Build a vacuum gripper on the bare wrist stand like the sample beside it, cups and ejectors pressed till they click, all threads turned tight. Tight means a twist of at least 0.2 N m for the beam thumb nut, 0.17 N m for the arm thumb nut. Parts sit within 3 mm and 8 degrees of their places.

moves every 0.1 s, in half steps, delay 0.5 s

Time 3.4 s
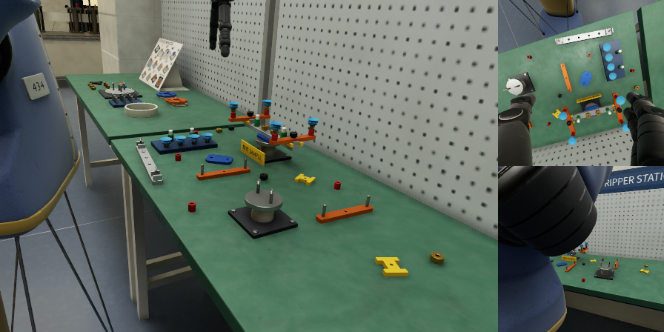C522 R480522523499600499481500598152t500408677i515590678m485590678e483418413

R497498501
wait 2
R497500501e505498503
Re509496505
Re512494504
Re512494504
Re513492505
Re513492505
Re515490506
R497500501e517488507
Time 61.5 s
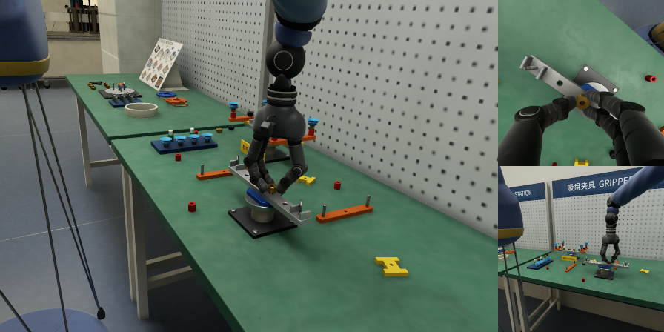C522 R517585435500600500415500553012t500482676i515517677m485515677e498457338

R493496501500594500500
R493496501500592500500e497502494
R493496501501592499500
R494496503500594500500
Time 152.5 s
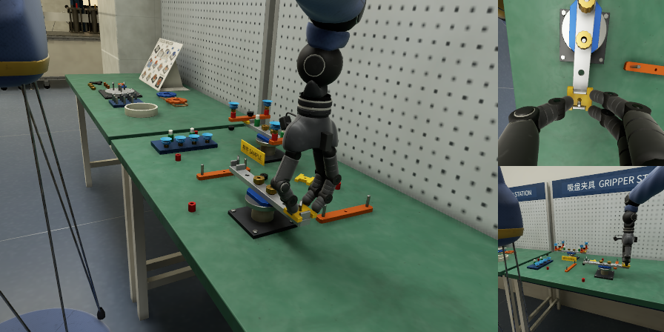C522 R530583413501600499586500551028t500474676i515525677m485525678e486460323

R508492561500398500500e539492543
R507496560500398500500e537486548
R507498560500398500500
R507500560499398499500
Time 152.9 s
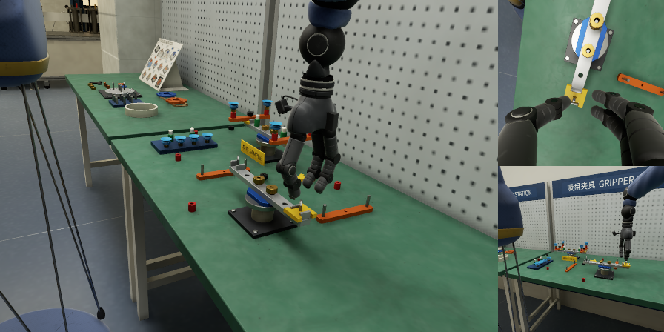C522 R531575418500600500567500574036t500470677i515528678m485529678e489457326

R508500561499398499500
R508502561499398501500e535494555
R508500561500398500500e531490553
R510498560500398500500e530492554
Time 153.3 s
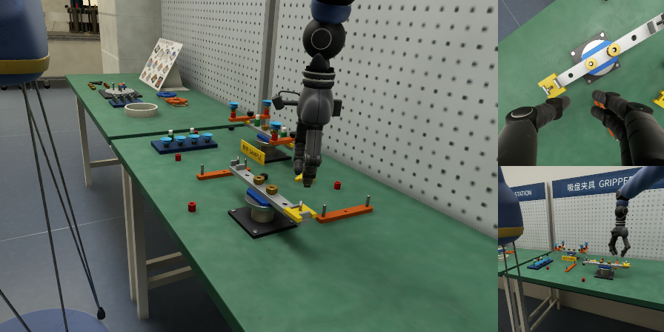C522 R534574432500600500496500600036t500470677i515528678m485529678e497455336

R509500558500398500500e528490553
R507500560500398500500e528486559
R508502561499398499500
R508500561500400497500
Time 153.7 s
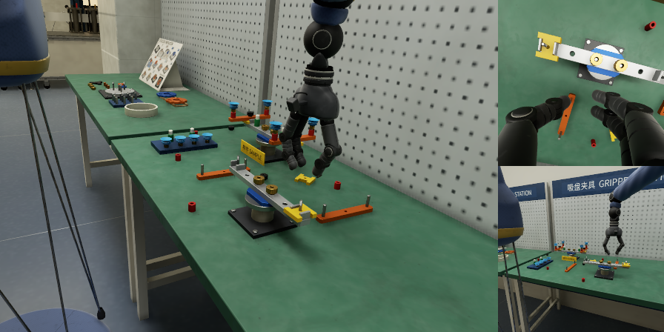C522 R536575445500600500427500569036t500470677i515528678m485529678e505454349

R508498558501402499500
R507498557500402500500e520486556
R507500557500402500500e520482561
R508498558500402500500e518486563
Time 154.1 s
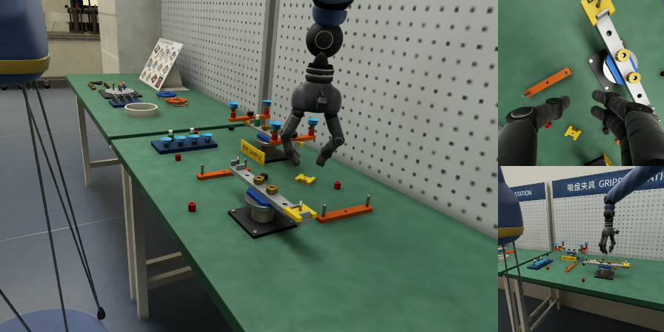C522 R539576458499600500400499498036t500470677i515528678m485529678e512451361

R508498558500402500500e517488564
R508500558500402500500e515488563
R507500557501402499500e513486563
R507500557501402499500
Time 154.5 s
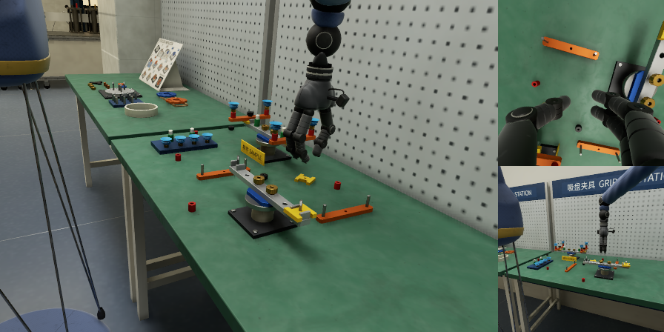C522 R541577471500600500428500430036t500470677i515528678m485529678e517448374

R507500557499402499500
R509498558499404499500
R507512554500412500500
R505544537500436500500e507516554
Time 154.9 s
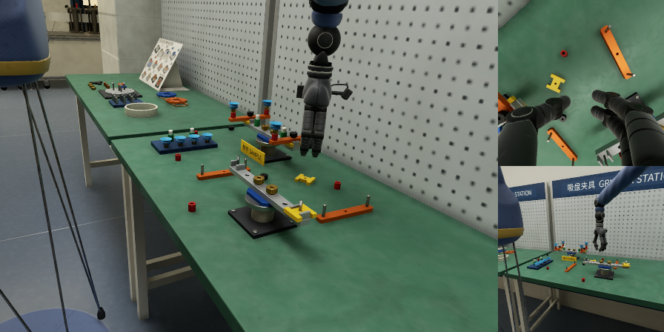C522 R544577483499600499495499400036t500470677i515528678m485529678e521444389

R501566521501460499500e506530541
R500566508501482499500
R499552501
R496532498
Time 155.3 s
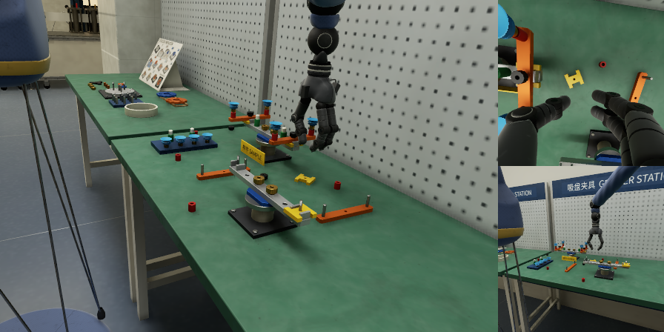C522 R546578496500600499564499423036t500470677i515528678m485529678e523440403

R497518500
R496510501
R496506501
R497502500
